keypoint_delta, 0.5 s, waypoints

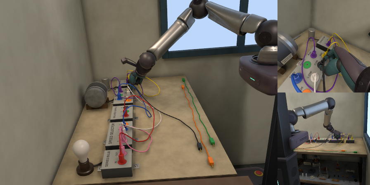R -87 520 1245, -37 93 -2, -10 -2 99, 1, tips 16 35 124, 17 57 125, 6 45 62, -10 43 56, -22 42 51. Base. Camera 580, -3 40 92, 100 8 0

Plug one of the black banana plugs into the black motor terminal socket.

R503513497500501504501501495t503531486i505468482m500500500r500500500l501499501 B500500500
